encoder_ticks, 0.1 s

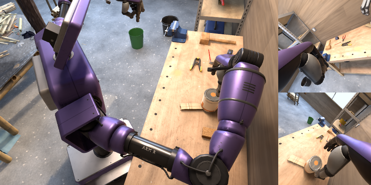R joints 104 60 -81 97 107 -71 -17, 766 -382 260, 0 0 -100, 57 82 0, 135, tips 27 1 218, 37 162 220, 7 163 220, -22 163 213, -48 165 188. L joints 113 70 -76 131 81 -77 48, 639 360 338, 17 -4 -98, -95 25 -17, 0, tips 36 -76 141, 31 -80 217, 10 -76 130, -18 -71 116, -39 -68 105. Torso joints 414. Camera 98 -839 1086, 23 58 -78, 89 -46 -8
3229,2725,1132,3146,3270,1239,1858,135,27,1,218,37,162,220,7,163,220,-22,163,213,-48,165,188,3336,2850,1178,3533,2965,1168,2598,0,36,-76,141,31,-80,217,10,-76,130,-18,-71,116,-39,-68,105,414

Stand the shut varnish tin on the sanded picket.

3230,2723,1133,3143,3270,1235,1858,135,27,1,218,37,163,219,7,163,220,-22,163,213,-48,165,188,3336,2850,1179,3533,2965,1168,2599,0,36,-78,140,30,-84,218,10,-76,130,-18,-71,116,-39,-68,104,414
